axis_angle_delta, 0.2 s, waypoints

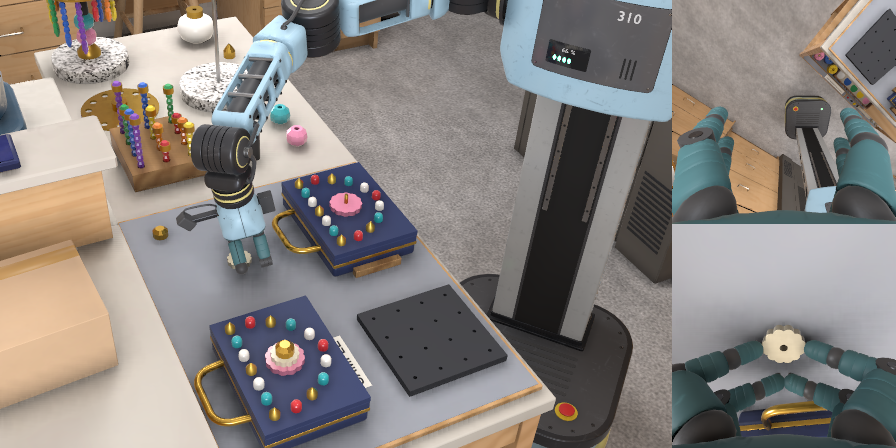R 540 -390 7, -11 13 -99, -77 -64 0, 34, tips 19 -25 109, 19 25 110, -19 7 109, -19 -7 109. L 473 234 343, 0 0 -100, 0 -100 0, 112, tips 19 66 131, 19 -66 131, -19 -66 131, -19 66 131. Base. Camera 1408 128 920, -71 -31 -64, -42 90 3

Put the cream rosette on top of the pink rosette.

right position: 0.0 0.0 -0.1; rotation: 0.83 0.17 0.53 0.2; gripper: 1.8; thumb: 0.0 0.3 -0.1; index: 0.0 -0.4 -0.2; middle: 0.0 -0.3 -0.2; ring: 0.0 0.3 -0.2
left position: 0.0 0.0 0.0; rotation: -0.97 0.24 0.01 0.1
base: 0.0 0.0 0.0
